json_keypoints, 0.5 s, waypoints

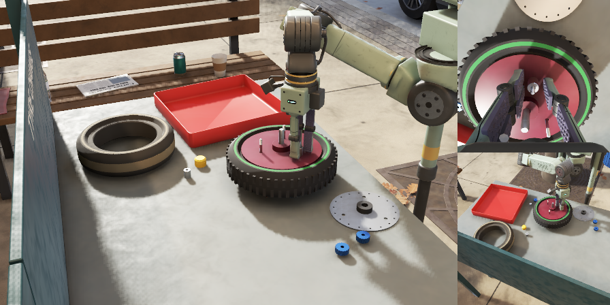R 595 35 981, 0 0 -100, 74 67 0, 28. Camera 1036 962 1547, -25 -83 -49, -95 31 -4
{"arm": {"points": [595.2, 34.6, 1101.0, 577.3, 18.7, 981.0, 613.3, 50.9, 981.1]}}

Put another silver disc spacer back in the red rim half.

{"arm": {"points": [604.3, 29.4, 1151.1, 586.5, 13.2, 1031.1, 622.2, 45.8, 1031.1]}}
